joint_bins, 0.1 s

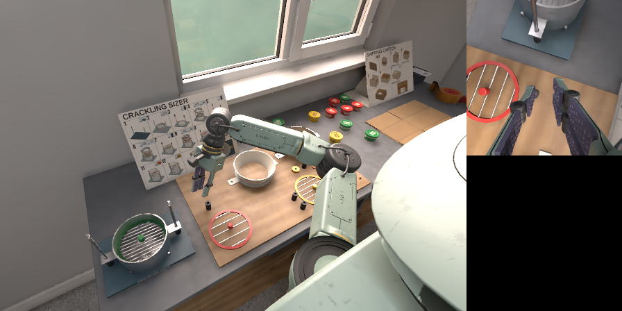R joints 57 91 -76 107 -67 90 -55, 670 59 107, -11 36 -93, 95 32 1, 27. Torso joints 602. Base. Camera 180 211 736, 64 -35 -69, -48 -88 0

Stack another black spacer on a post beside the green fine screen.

133 125 127 130 128 128 124 57 128 128 128 128
